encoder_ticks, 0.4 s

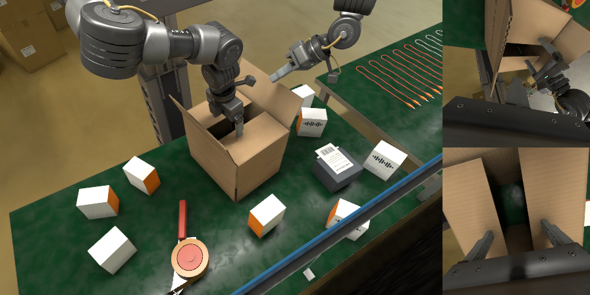R joints 88 7 -112 103 -63 -6 89, 439 -29 246, -1 11 -99, 100 9 0, 100. L joints 93 31 -106 92 -57 44 -17, 467 119 368, -46 -53 -71, 21 -84 49, 0. Torso joints 933. Base. Camera 909 -367 875, -51 34 -79, 57 82 -2
3054,2125,776,3217,1336,1978,3065,100,3104,2401,842,3090,1405,2544,1854,0,933,0,0,2048

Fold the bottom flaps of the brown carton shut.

3052,2130,774,3215,1340,1977,3059,100,3004,2579,882,3242,1489,2395,1913,0,933,0,0,2048
